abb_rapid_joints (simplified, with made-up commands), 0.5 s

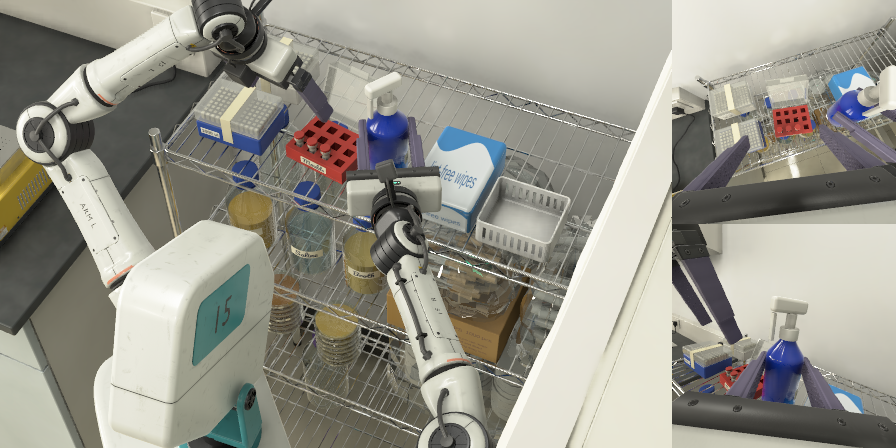R joints 111 -16 -89 69 56 -16 -125, 437 407 134, 29 95 -12, 96 -29 0, 60. L joints 27 129 11 96 -63 103 -139, 313 498 167, 36 24 -90, 57 -82 1, 127. Torso joints 260. Camera 29 -703 1310, 18 62 -76, 95 -32 -4
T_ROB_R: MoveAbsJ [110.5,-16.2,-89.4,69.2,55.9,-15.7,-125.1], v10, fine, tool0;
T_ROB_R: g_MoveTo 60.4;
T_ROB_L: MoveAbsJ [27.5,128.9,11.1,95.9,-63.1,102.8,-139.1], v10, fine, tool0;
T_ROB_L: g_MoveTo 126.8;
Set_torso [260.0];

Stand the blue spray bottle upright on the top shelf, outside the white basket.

T_ROB_R: MoveAbsJ [100.4,-16.1,-88.0,72.3,43.7,-16.4,-123.4], v150, fine, tool0;
T_ROB_R: g_MoveTo 55.3;
T_ROB_L: MoveAbsJ [27.7,128.8,11.0,96.2,-63.2,102.7,-139.0], v10, fine, tool0;
Set_torso [261.3];
